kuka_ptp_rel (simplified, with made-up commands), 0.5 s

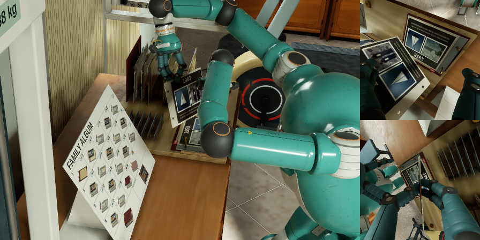R joints 122 86 -74 93 130 -102 84, 458 -266 220, -21 30 -93, 70 -61 -36, 0, tips 0 -8 145, 12 7 146, -12 8 146. L joints 118 23 -59 103 85 -82 18, 370 -192 155, 9 -43 -90, -1 90 -43, 126, tips 0 92 135, 12 -90 136, -12 -90 136. Torso joints 393. Base. Camera 691 1389 1104, -13 -84 -53, -99 12 5

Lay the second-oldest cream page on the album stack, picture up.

R: PTP_REL {A1 -1.55, A2 5.27, A3 -5.09, A4 -3.23, A5 10.49, A6 3.24, A7 6.44}
L: PTP_REL {A1 -2.50, A2 0.28, A3 0.69, A4 6.30, A5 -12.17, A6 6.56, A7 15.74}
SET_torso({t1 -1.1})
